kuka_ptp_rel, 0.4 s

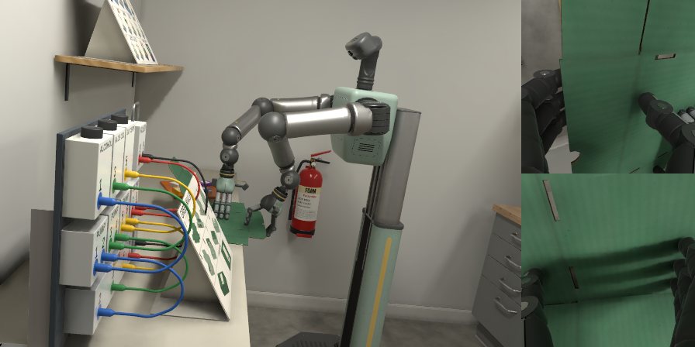R joints 83 15 -110 80 -66 -4 67, 542 -67 867, 1 1 -100, 3 100 1, 126, tips 0 -77 145, 23 75 146, 0 75 147, -23 75 147. L joints 82 10 -127 118 -69 -51 20, 406 67 854, 46 0 -89, 89 -1 46, 62, tips 0 40 145, 23 -40 147, 0 -40 147, -23 -40 147. Torso joints 829. Base. Camera 579 1816 1451, -9 -97 -21, -99 6 13

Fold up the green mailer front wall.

R: PTP_REL {A1 0.00, A2 0.00, A3 0.01, A4 0.08, A5 -0.02, A6 -0.06, A7 0.08}
R: GRIP(118.7)
R: SET_middle({middle_x 0.0, middle_y -1.4, middle_z -0.4})
R: SET_ring({ring_x 0.0, ring_y -1.6, ring_z -0.6})
L: PTP_REL {A1 6.38, A2 5.40, A3 6.41, A4 2.51, A5 -0.03, A6 12.94, A7 -6.02}
L: GRIP(63.9)
L: SET_thumb({thumb_x 0.0, thumb_y 1.6, thumb_z 0.2})
